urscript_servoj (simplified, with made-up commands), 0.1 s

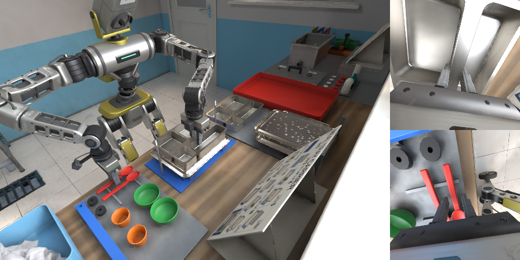R joints 98 69 -125 114 -99 64 -46, 365 -321 833, 0 0 -100, -100 -4 0, 30. L joints 80 8 -88 69 81 -87 -27, 498 2 885, -1 0 -100, 100 2 -1, 24. Torso joints 409. Base. Camera 981 -453 1448, -58 54 -61, 72 69 -7
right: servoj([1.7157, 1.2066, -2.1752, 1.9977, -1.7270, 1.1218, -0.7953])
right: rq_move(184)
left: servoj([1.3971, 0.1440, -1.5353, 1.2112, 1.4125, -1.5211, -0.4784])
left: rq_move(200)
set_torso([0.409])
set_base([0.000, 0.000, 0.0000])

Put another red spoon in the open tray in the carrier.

right: servoj([1.7110, 1.2034, -2.1756, 1.9939, -1.7295, 1.1164, -0.7937])
left: servoj([1.3974, 0.1432, -1.5337, 1.2089, 1.4145, -1.5225, -0.4803])
left: rq_move(254)
